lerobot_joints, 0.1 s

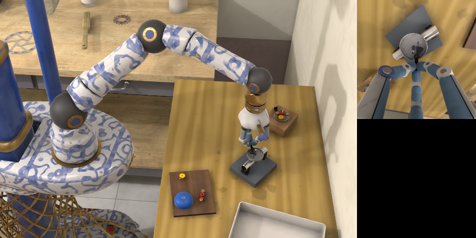R joints -42 52 -58 76 45 75 169, 616 101 979, 1 2 -100, -99 11 -1, 2, tips 0 -9 146, 7 4 146, -8 4 146. Torso joints 534. Base. Camera 624 -995 2143, -15 69 -71, 98 21 0
{"j1.pos": -41.9, "j2.pos": 51.5, "j3.pos": -58.3, "j4.pos": 75.5, "j5.pos": 45.0, "j6.pos": 75.2, "j7.pos": 169.3, "grip.pos": 2, "thumb_x.pos": 0.0, "thumb_y.pos": -9.4, "thumb_z.pos": 145.8, "index_x.pos": 7.3, "index_y.pos": 4.2, "index_z.pos": 146.1, "middle_x.pos": -8.4, "middle_y.pos": 4.4, "middle_z.pos": 146.4, "t1.pos": 534.3, "forward.pos": 0.0, "left.pos": 0.0, "turn_left.pos": 0.0}

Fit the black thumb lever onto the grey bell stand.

{"j1.pos": -42.1, "j2.pos": 51.7, "j3.pos": -58.2, "j4.pos": 76.0, "j5.pos": 45.1, "j6.pos": 74.8, "j7.pos": 169.3, "grip.pos": 0, "thumb_x.pos": 0.0, "thumb_y.pos": -2.9, "thumb_z.pos": 142.5, "index_x.pos": -2.5, "index_y.pos": 1.8, "index_z.pos": 141.1, "middle_x.pos": 1.6, "middle_y.pos": -1.4, "middle_z.pos": 140.2, "t1.pos": 534.3, "forward.pos": -0.2, "left.pos": 0.1, "turn_left.pos": 0.0}
